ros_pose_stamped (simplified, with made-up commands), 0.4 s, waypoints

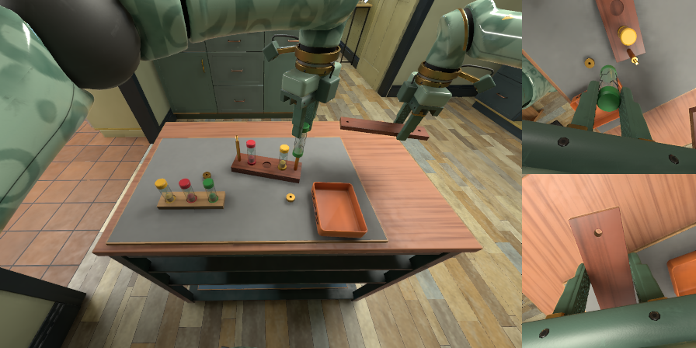R 654 -322 939, 0 0 -100, -99 15 0, 45. L 564 -55 990, 0 0 -100, 75 -66 0, 25. Camera 207 6 1232, 67 5 -74, 8 -100 0
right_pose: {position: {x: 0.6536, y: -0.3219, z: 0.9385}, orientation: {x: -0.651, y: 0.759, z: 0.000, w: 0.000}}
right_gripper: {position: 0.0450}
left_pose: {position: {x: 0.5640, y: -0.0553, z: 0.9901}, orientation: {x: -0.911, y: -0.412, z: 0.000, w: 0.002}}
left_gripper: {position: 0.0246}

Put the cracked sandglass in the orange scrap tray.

right_pose: {position: {x: 0.6530, y: -0.3221, z: 0.9388}, orientation: {x: -0.651, y: 0.759, z: 0.001, w: 0.000}}
right_gripper: {position: 0.0410}
left_pose: {position: {x: 0.5059, y: -0.1324, z: 0.9742}, orientation: {x: -0.914, y: -0.405, z: -0.002, w: 0.000}}
left_gripper: {position: 0.0233}
